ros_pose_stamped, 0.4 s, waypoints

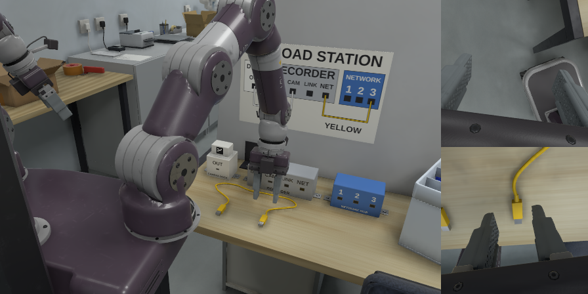R 391 -315 69, -15 1 -99, -2 -100 0, 40. L 311 227 280, 40 -18 -90, -51 -86 -5, 94. Base. Camera -370 -427 588, 86 27 -44, 30 -95 0
right_pose: {position: {x: 0.3913, y: -0.3152, z: 0.0689}, orientation: {x: -0.997, y: 0.009, z: 0.074, w: 0.003}}
right_gripper: {position: 0.0405}
left_pose: {position: {x: 0.3112, y: 0.2272, z: 0.2800}, orientation: {x: 0.939, y: -0.262, z: 0.220, w: 0.033}}
left_gripper: {position: 0.0940}
base: {forward: 0.0000, left: 0.0000, turn_left: 0.000}

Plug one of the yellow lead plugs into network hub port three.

right_pose: {position: {x: 0.3921, y: -0.3153, z: 0.0609}, orientation: {x: -0.997, y: 0.009, z: 0.074, w: 0.003}}
left_pose: {position: {x: 0.3111, y: 0.2275, z: 0.2718}, orientation: {x: 0.939, y: -0.262, z: 0.220, w: 0.034}}
base: {forward: -0.0001, left: -0.0002, turn_left: 0.000}
